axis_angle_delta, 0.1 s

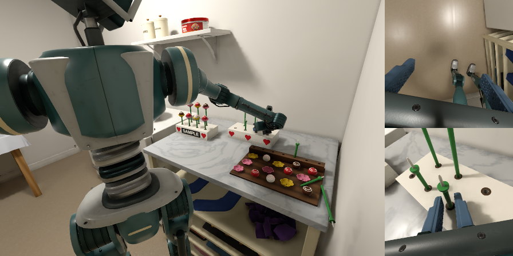R 232 -710 85, 83 -18 -53, -22 -98 0, 20. L 473 317 269, 0 0 -100, 0 -100 0, 110. Base. Camera -513 -33 508, 87 -32 -38, -38 -92 -8

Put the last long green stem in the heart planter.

right position: -0.5 0.1 0.2
base: 0.0 0.0 0.0
